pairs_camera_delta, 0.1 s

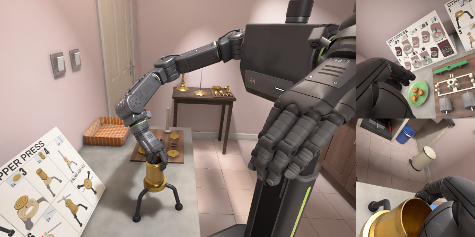R -78 149 699, -4 91 40, 81 27 -53, 52, tips 14 8 105, 20 72 105, 6 73 105, -8 33 52, -18 33 47. L 133 45 251, -4 92 40, 91 -14 40, 81, tips 13 10 103, 18 -89 104, 3 -90 105, -11 -90 102, -24 -88 86. Base. Camera 599, 4 -92 -40

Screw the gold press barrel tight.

R: position x=+1 y=+1 z=-1 rotation rx=-0.7 ry=+26.5 rz=+11.9 grip=-15 thumb thumb_x=+0 thumb_y=+15 thumb_z=-1 index index_x=-1 index_y=-6 index_z=+0 middle middle_x=+0 middle_y=-6 middle_z=-1 ring ring_x=+0 ring_y=+0 ring_z=-2 little little_x=+1 little_y=+1 little_z=-2 | L: position x=+1 y=+0 z=+0 rotation rx=-0.1 ry=+0.0 rz=+0.0 | base forward=+0 left=+0 turn_left=+0.0
